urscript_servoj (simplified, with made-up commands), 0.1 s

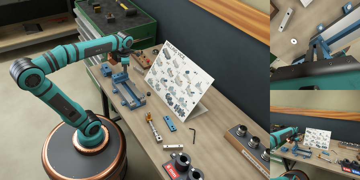R joints -11 -27 127 0 81 -146, 373 58 921, 0 -1 -100, -39 -92 1, 11. Camera -142 -941 1842, 36 62 -70, 87 -50 1
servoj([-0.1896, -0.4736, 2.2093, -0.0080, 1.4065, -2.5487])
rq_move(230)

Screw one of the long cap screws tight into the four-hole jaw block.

servoj([-0.1893, -0.4721, 2.2080, -0.0060, 1.4103, -2.0496])
rq_move(254)
